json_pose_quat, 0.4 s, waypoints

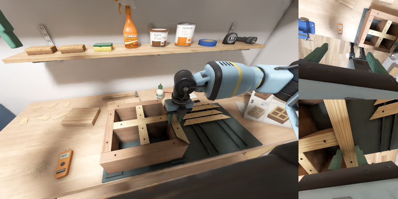R 384 -199 175, -1 0 -100, 0 -100 0, 37. L 391 269 524, 0 0 -100, 0 -100 0, 110. Base. Head -12 40. Camera 109 -17 563, 75 -15 -64, -20 -98 0
{"right": {"position": [0.384, -0.199, 0.175], "rotation": [0.002, -1.000, 0.001, 0.007], "gripper": 0.037}, "left": {"position": [0.391, 0.269, 0.524], "rotation": [0.000, -1.000, 0.000, -0.001], "gripper": 0.110}, "base": [0.000, 0.000, 0.000], "head": [-0.202, 0.699]}

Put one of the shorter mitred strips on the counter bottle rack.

{"right": {"position": [0.384, -0.199, 0.165], "rotation": [0.003, -1.000, 0.002, 0.006], "gripper": 0.027}}
